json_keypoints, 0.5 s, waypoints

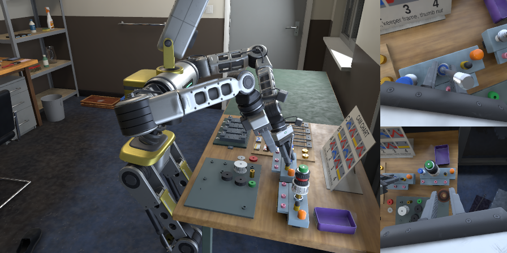R 445 -252 281, 46 12 -88, 26 -96 0, 25. L 510 42 74, 43 -23 -87, -47 -88 0, 25. Base. Camera 472 -1044 703, -29 86 -43, 95 32 -2
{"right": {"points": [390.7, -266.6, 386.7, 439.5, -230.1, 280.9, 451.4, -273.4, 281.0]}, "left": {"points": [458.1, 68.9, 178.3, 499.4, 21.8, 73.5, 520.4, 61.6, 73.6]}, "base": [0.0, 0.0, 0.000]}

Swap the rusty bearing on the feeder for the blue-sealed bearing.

{"right": {"points": [392.4, -266.5, 385.8, 442.5, -235.8, 279.9, 451.3, -267.7, 280.0]}, "left": {"points": [460.0, 68.4, 176.0, 496.3, 17.5, 69.7, 522.9, 67.8, 69.9]}, "base": [-0.1, 0.0, 0.000]}
